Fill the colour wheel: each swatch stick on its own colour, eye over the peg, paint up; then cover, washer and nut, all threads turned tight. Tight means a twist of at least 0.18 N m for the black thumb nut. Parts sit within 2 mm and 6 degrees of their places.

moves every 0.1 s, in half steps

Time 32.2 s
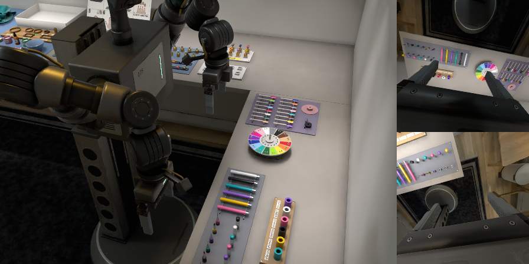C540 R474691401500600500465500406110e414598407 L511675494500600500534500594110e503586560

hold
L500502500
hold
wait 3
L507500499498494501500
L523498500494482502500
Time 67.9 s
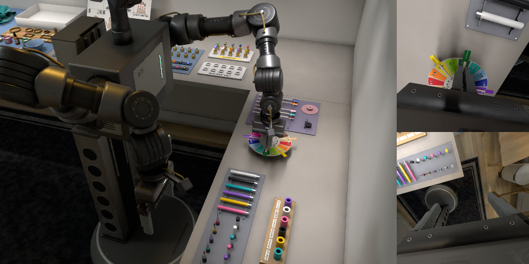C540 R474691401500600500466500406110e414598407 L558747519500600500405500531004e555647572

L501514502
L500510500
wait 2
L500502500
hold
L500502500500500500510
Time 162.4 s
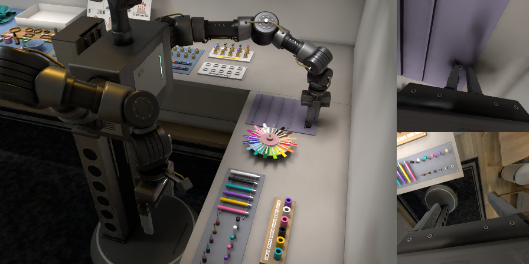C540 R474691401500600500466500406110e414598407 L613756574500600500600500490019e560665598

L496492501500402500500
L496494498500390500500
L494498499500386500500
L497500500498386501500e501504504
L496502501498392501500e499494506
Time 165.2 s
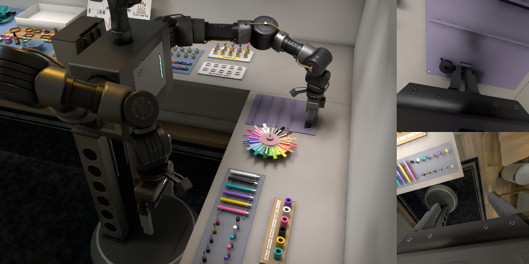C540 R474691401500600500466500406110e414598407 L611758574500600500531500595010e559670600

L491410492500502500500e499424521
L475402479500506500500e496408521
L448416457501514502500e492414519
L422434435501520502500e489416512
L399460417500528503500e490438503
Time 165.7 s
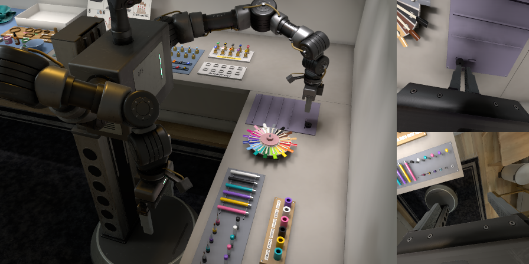C540 R474691401500600500466500406110e414598407 L603738566501600500539499592010e558652604

L386478407500530503500e494460489
L380498402498532501500e498482476
L380510399498532501500e500490456
L385520402498530501500e502500445
L394522410501528502500
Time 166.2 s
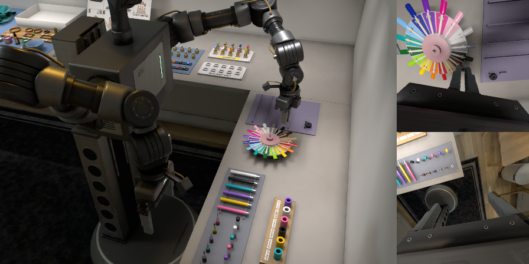C540 R474691401500600500466500406110e414598407 L575737543500600500561500579010e558646597

L419522432500522500500
L445518454498514501500
L471512477498508501500
L490506490
hold
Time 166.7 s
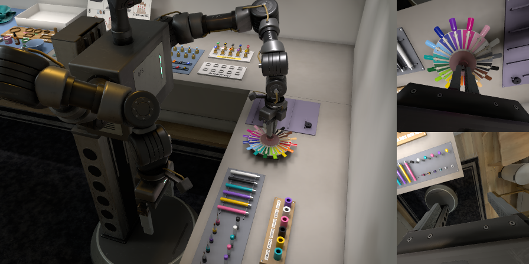C540 R474691401500600500466500406110e414598407 L563740533500600500570500572010e558649589

hold
hold
L501504502
L500506503
L500508503
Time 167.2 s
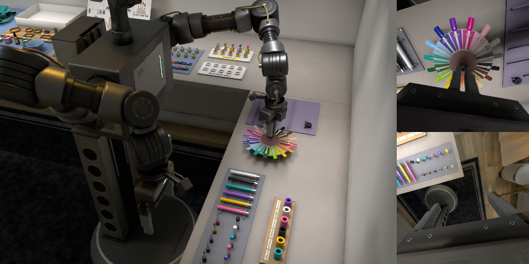C540 R474691401500600500466500406110e414598407 L563740533500600500570500572010e558649589

L500510500
L500512500
L500514500
L500512500
L500512500
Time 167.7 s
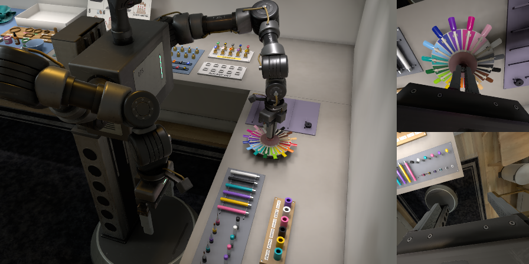C540 R474691401500600500466500406110e414598407 L563743533500600500570500572010e558651589

L500510500
hold
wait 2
L500502500500500500526
hold
hold
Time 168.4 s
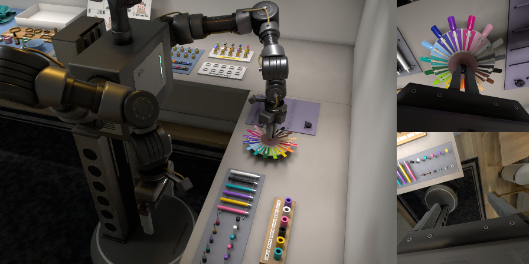C540 R474691401500600500466500406110e414598407 L563744533500600500570500572011e558651588

hold
hold
hold
L500494500
L500484500
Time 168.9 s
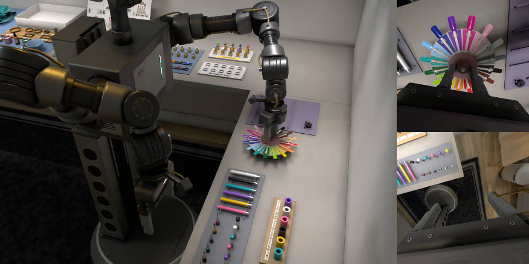C540 R474691401500600500466500406110e414598407 L563743533500600500570500572036e558651588

L508474507500508500500
L522474518500524500500
L546478535500546500500
L573484552500572500500e495468535
L592492567500592500500e495468538
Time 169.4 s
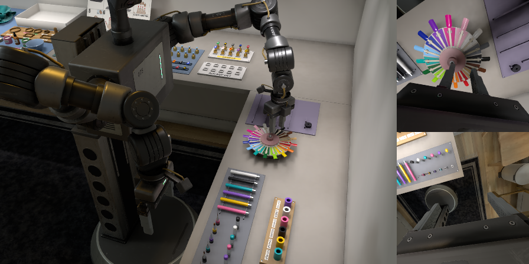C540 R474691401500600500466500406110e414598407 L571738539500600500587500550036e558646593

L604500575500604500500e495476532
L610518579500610500500e498490522
L610540579500612500500e501506507
L604558575499608498500e507534499
L595568567500596497500e512564498
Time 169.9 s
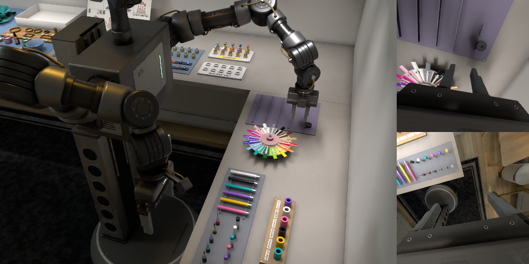C540 R474691401500600500466500406110e414598407 L596743557499600500594501465036e558646597

L575566555500578497500e511572491
L549556538502552499500e508558494
L525538518500528500500e504538492
Le502518496
hold
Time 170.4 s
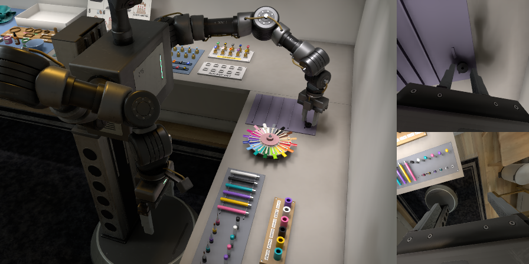C540 R474691401500600500466500406110e414598407 L608754566499600500572500431036e559659596

hold
hold
hold
L500502500
L500504500
L498508501
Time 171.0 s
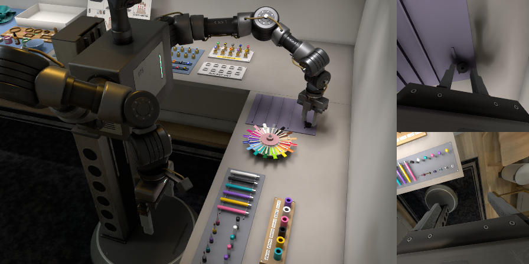C540 R474691401500600500466500406110e415597407 L608754565500600500572500431036e559659596

L498516501e501514504
L498520501e501518504
L498522501e503518503
L500518500
L500512500
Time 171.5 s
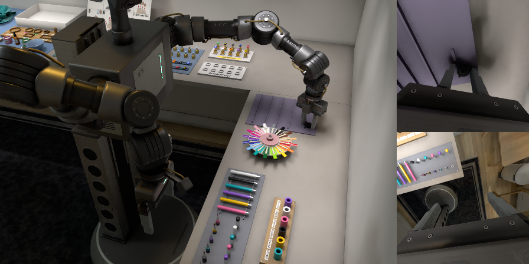C540 R474691401500600500466500406110e414598407 L607758566500600500572500431036e560663596

hold
L500504500
hold
hold
L500502500500500500486
hold
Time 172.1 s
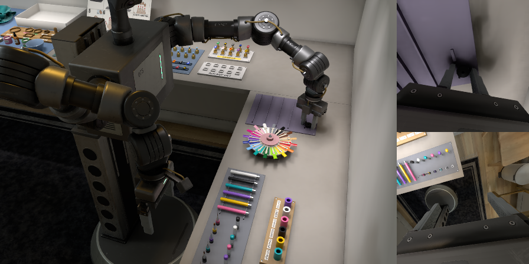C540 R474691401500600500466500406110e414598407 L607758566500600500572500431036e560664596

hold
hold
L500496500
L500468500500500500494
L497436497500498500500
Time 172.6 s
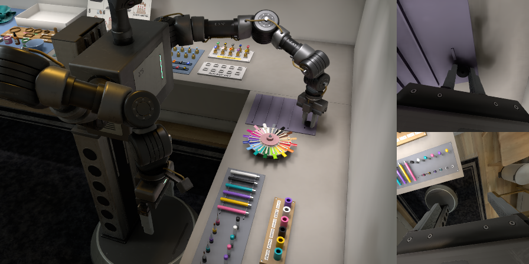C540 R474691401500600500466500406110e414598407 L607755565500600500572500431027e560662596

L488418492500488500500
L475420484500474500500
L455434470500450500500
L438446455500430500500e494458515
L421462443501412502500e495468507
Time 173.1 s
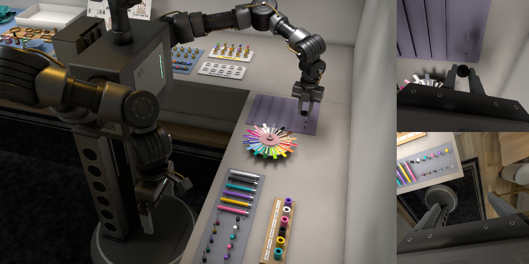C540 R474691401500600500466500406110e414598407 L598738559501600500592499462027e558651601

L413476437501404502500e494470499
L406492434498398501500e497480490
L406502434498396501500e497478477
L405510433498394501500e497478464
L408514433500394503500e499492457
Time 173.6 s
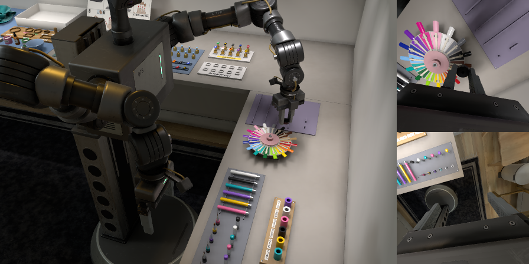C540 R474691401500600500466500406110e414598407 L576736543501600500590499544027e558646598

L415518440500404503500e500506459
L431518450498420501500e500510462
L452514466500446500500e499500473
L471510480500466500500e497492477
L487508493500484500500e497490490
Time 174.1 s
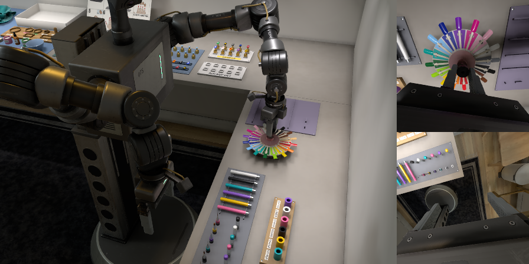C540 R474691401500600500466500406110e414598407 L563739533500600500557500582027e558647589

L495504497
hold
hold
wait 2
L500506503
L500508503
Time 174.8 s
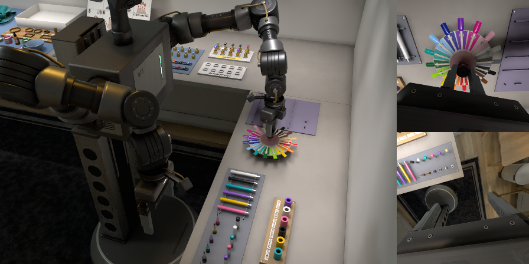C540 R474691401500600500466500406110e414598407 L563739533500600500556500583027e557647589

L498512501
L500512500
L500514500
L500512500
hold
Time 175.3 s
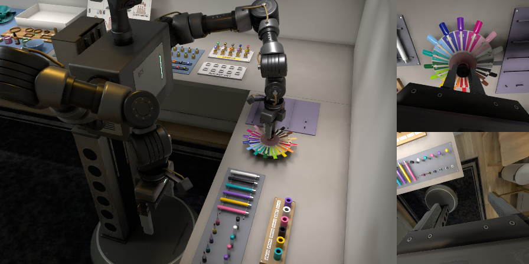C540 R474691401500600500466500406110e414598407 L563742533500600500556500583027e558648589

hold
L500504500500530500500
L500504500500562500500
L500504500500596500500
L500504500500612500500e495476494
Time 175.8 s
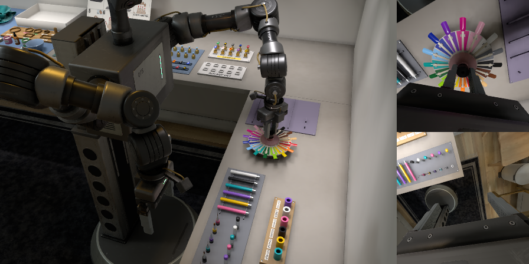C540 R474691401500600500466500406110e414598407 L563742533500600500586500551027e558647588

L500504500500622500500
L500504500500624500500e492470491
L501504502500624500500
L501504502500624500500
L500504500500624500500e492474486
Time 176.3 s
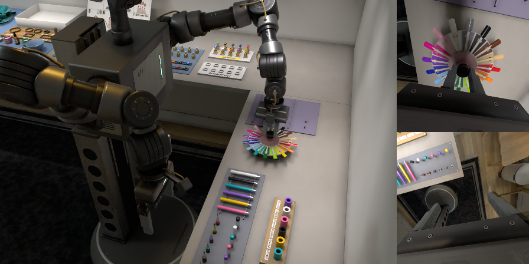C540 R474691401500600500466500406110e414598407 L563742533500600500588500453027e556642586

L500504500500624500500
L500504500500622500500e496490495
L500504500500624500500
L500504500500624500500e501504502
L500504500500624500500
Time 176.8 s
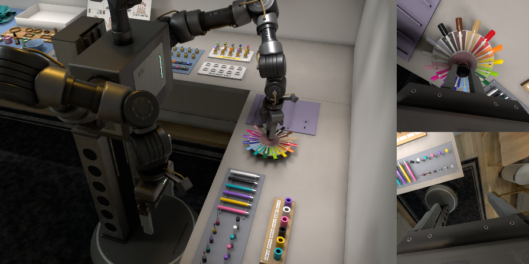C540 R474691401500600500466500406110e414598407 L563742533500600500506500400027e555639585

L500504500500624500500
L500504500500624500500e499498498
L500504500500624500500
L500504500500624500500e503506503
L500504500500626500500
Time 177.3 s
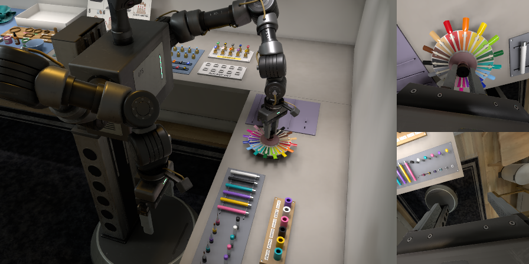C540 R474691401500600500466500406110e414598407 L563742533500600500417500444027e555639584

L500504500500624500500e501502502
L500504500500624500500
L500504500500624500500
L500504500500624500500e500500503
L500504500500624500500
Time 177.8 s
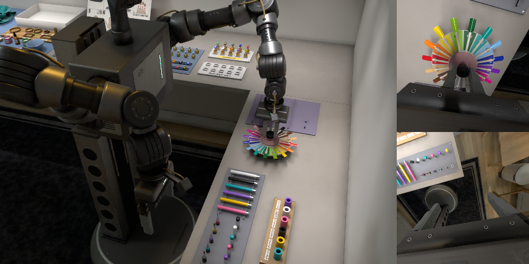C540 R474691401500600500466500406110e414598407 L563742533500600500409500542027e555639584

L500504500500622500500e502504506
L500506500500622500500
L500506500500608500500
L500506500500590500500
L500506500498554501500
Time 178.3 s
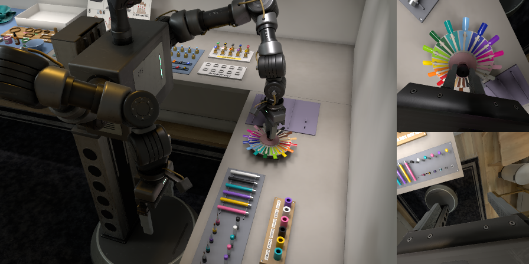C540 R474691401500600500466500406110e414598407 L563742533500600500475500597027e555638583

L500504500498524501500
hold
L500504500500500500500
hold
L500504500500498500510
L500504500500498500508
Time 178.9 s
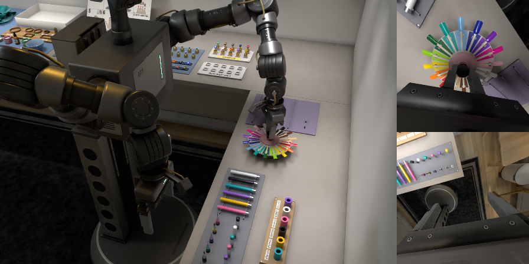C540 R474691401500600500466500406110e414598407 L563742533500600500480500598027e555637583

hold
hold
L500502500500484500500
L500502500500454500500
L500502500500420500500
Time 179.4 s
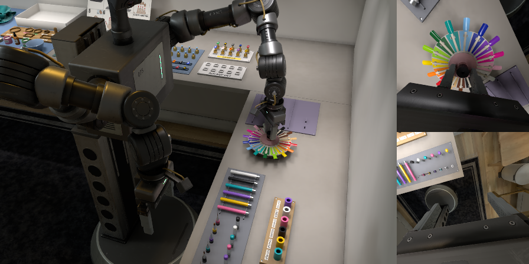C540 R474691401500600500466500406110e414598407 L563742533500600500462500592035e555638584

L501502502500394500500
L500502500500382500500
L500502500500376500500
L502502499500376500500
L500502500500376500500
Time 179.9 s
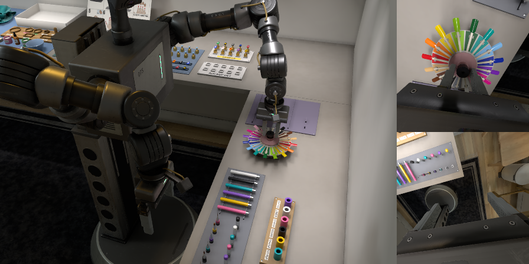C540 R474691401500600500466500406110e414598407 L563742533500600500402500519035e557644587

L500502500500376500500
L500502500502376499500
L501502502502374499500e503514507
L500502500500374500500
L500500500500376500500e501502504
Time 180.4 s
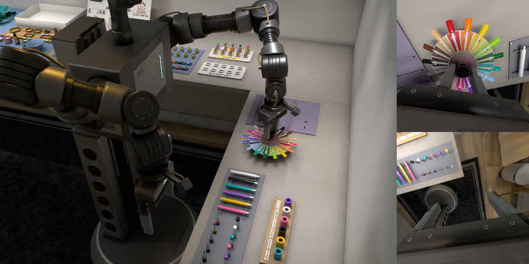C540 R474691401500600500466500406110e414598407 L563742533500600500434500425035e558650589

L500502500500376500500e498490501
L500502500500376500500
L500502500500374500500e499494498
L500502500500374500500e499494498
L500502500500376500500
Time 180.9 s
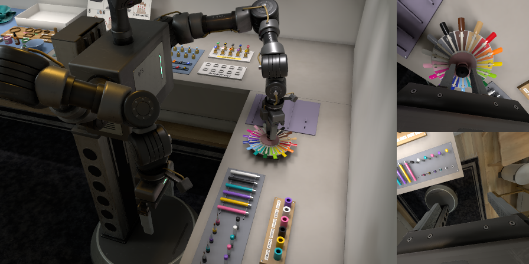C540 R474691401500600500466500406110e414598407 L563742533500600500531500405035e558649589

L498502501500376500500e500498503
L500502500500376500500e499494498
L500502500500376500500
L500502500500376500500e499494498
L498502501500374500500
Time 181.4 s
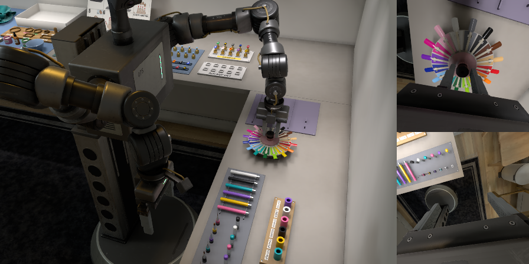C540 R474691401500600500466500406110e414598407 L563742533500600500598500479035e558650589

L500502500500376500500e500498500
L498502501501376502500e499492498
L500502500500374500500
L500502500500384500500e501504504
L500502500500398500500
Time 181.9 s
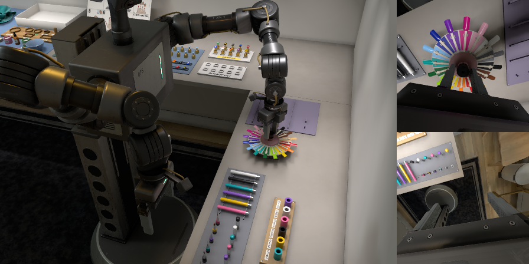C540 R474691401500600500466500406110e414598407 L563742533500600500570500571035e558651589

L501502502500426500500
L500502500500462500500
hold
hold
hold
L500502500500500500487
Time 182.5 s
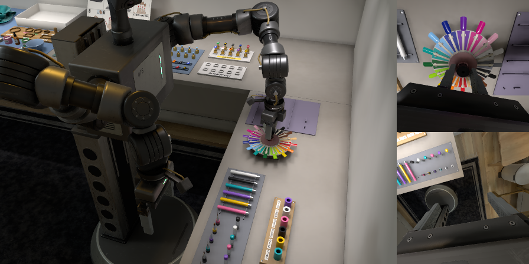C540 R474691401500600500466500406110e414598407 L563742533500600500551500586035e559652589

hold
hold
hold
hold
L500502500500500500494
L500502500500516500500
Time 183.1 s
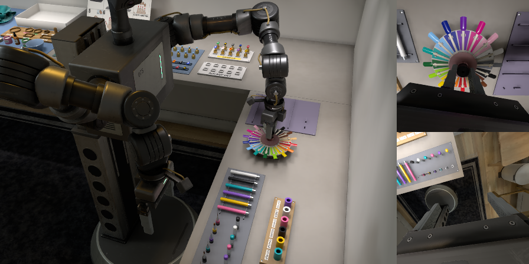C540 R474691401500600500466500406110e414598407 L563742533500600500551500586027e558652589

L500502500500546500500e497480500
L500502500500580500500
L500502500500604500500
L500502500500618500500
L500502500498624501500e495472497
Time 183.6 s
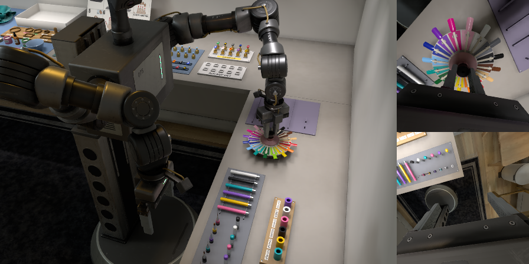C540 R474691401500600500466500406110e414598407 L563742533500600500596500528027e558649588

L500502500498626501500
L501502502500626500500
L501502502500624500500
L501502502500624500500e492472491
L501502502500624500500
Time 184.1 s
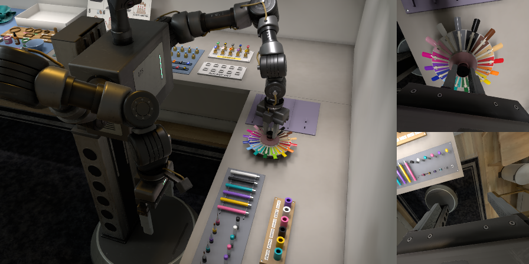C540 R474691401500600500466500406110e414598407 L563742533500600500572500431027e557644587

L501502502500624500500
L503502500500624500500e491472489
L503502500500626500500e495482494
L503502500500626497500
L503502500499626498500e498496501
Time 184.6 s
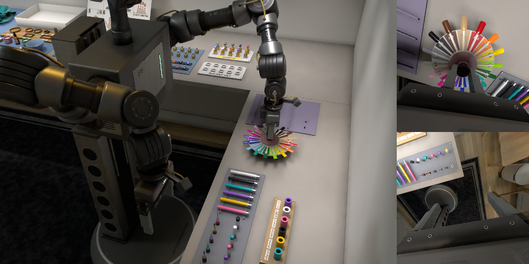C540 R474691401500600500466500406110e414598407 L563742533500600500477500403027e555639584

L503502500499624498500e500500503
L502502499500626500500
L502502499500626500500e501502502
L502502499500624500500
L502502499499624498500
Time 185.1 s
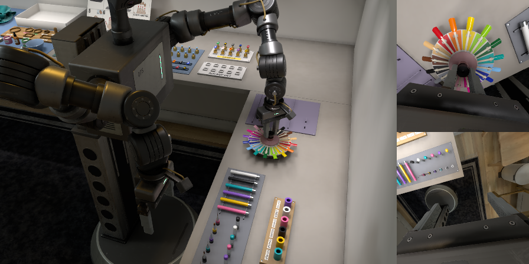C540 R474691401500600500466500406110e414598407 L563742533500600501405500470027e555640584

L502502499499626498500e498494501
L502502499500626500500
L502502499500626500500e501502504
L500504497500624500500
L500504497500626500500e501502504
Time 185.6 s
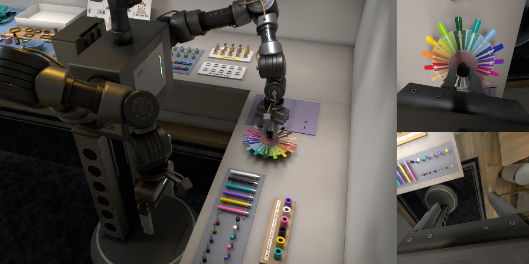C540 R474691401500600500466500406110e414598407 L563742533500600500426500567027e555639584

L499504498500618500500
L499502498500602500500
L499502498500574500500
L500502500500538500500
hold
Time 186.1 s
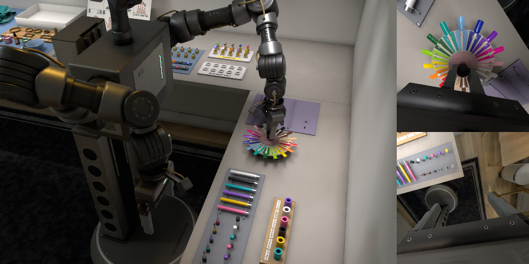C540 R474691401500600500466500406110e414598407 L563742533501600500480500598027e555638584

hold
hold
L500502500500500500510
L500502500500500500508
hold
hold
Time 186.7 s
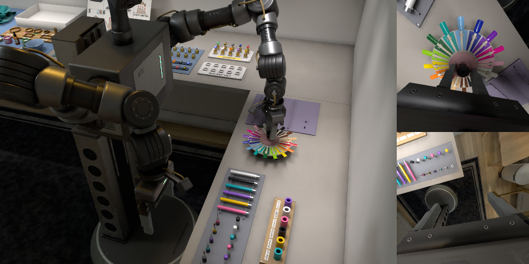C540 R474691401500600500466500406110e414598407 L563742533501600500480500598036e555638583

L500502500500482500500
L500502500500454500500
L500504500498420501500
L500504500498396501500
L500502500500382500500
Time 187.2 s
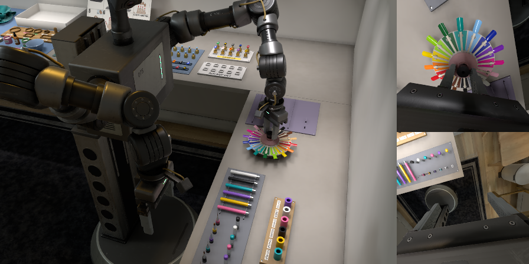C540 R474691401500600500466500406110e414598407 L563742533500600500439500579035e556641585

L500502500500376500500
L500502500500374500500
L500502500500376500500
L500502500500376500500
L500502500500374500500
